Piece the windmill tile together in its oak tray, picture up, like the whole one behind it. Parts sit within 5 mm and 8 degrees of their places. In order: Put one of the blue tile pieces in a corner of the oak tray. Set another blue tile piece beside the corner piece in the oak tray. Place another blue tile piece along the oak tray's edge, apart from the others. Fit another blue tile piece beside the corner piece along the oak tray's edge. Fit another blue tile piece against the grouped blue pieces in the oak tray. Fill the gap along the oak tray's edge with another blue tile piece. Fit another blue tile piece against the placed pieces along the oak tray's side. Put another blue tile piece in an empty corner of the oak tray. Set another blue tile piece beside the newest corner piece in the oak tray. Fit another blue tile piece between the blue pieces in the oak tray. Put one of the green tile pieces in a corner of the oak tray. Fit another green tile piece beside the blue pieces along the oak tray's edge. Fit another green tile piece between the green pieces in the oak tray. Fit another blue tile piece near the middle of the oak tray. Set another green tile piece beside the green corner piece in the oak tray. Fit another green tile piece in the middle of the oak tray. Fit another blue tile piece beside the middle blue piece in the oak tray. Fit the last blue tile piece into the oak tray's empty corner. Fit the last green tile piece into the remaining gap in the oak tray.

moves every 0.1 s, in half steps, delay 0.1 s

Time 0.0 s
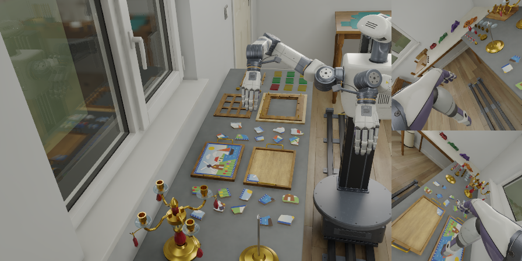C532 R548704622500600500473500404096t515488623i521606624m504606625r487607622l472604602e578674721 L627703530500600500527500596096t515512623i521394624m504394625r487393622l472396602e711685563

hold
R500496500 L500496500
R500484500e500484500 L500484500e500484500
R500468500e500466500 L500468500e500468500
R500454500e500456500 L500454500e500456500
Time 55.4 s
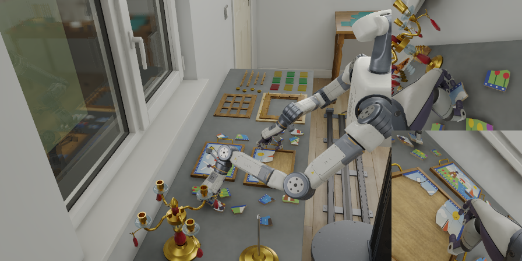C532 R566771626500600499400500505034t515513611i515581612m506543570r490542560l478540555e645738684 L492777551500600500579500561024t517481607i517428608m506455563r490457556l478458551e572732509

R560500611514432501500r500499505l501499504 L592496595499548498500e525524492
R556502602513436503500l501500502 L589496595500546497500e520520499
R547506588511446504500l500500501 L588498594502546499500e518518506
R536518569508458504500 L589498592502546499500e516516510
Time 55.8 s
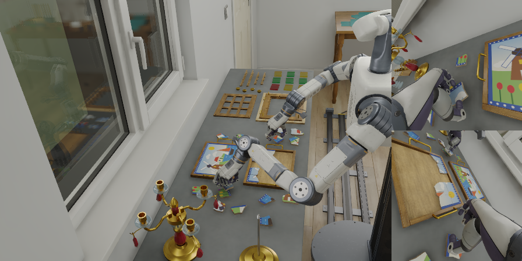C532 R577771648496600509408500460035t515513611i515581612m506543574r490540565l479539559e663715705 L511776571500600500595500531024t517481607i517428608m506455563r490457556l478458551e578737508

R524532548504472502500 L589498592500546500500e513514515
R513538528501484502500 L588500594500548500500e508512522
R506534513 L589500595502548499500e507510528
R503522503 L583500587502544499500e507508531
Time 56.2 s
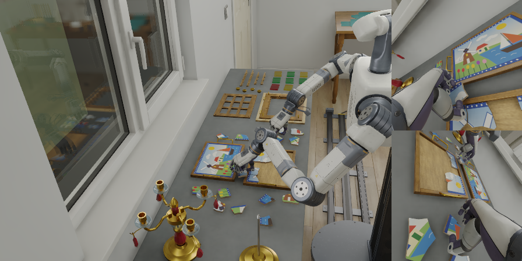C532 R581778658493599511417500444035t515513611i515581612m506543574r490540566l478539559e670704709 L530775591500600500600500496024t517481607i517428608m506455563r490457556l478458551e580741511

R502510499 L572502575502536499500e504506530
L556502558500528500500
L539502541500520500500
L521502522500512500500
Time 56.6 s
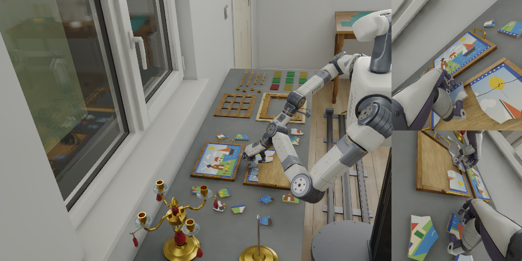C532 R582780658493599510417500444035t515513611i515581612m506543574r490540566l478539559e670705709 L544776606500600500596500472024t517481607i517428608m506455563r490457556l478458551e581742517

R499500498 L508504509
L501504502502502499500
hold
L499502498
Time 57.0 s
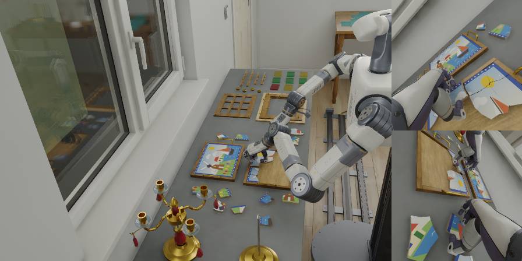C532 R582780657493599511417500444035t515513611i515581612m506543574r490540566l478539559e670705709 L546776608500600500595500468024t517481607i517428608m506455563r490457556l478458551e582742518

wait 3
L500502500
R501502502502498499500 L500506500
R501506502
R498512501
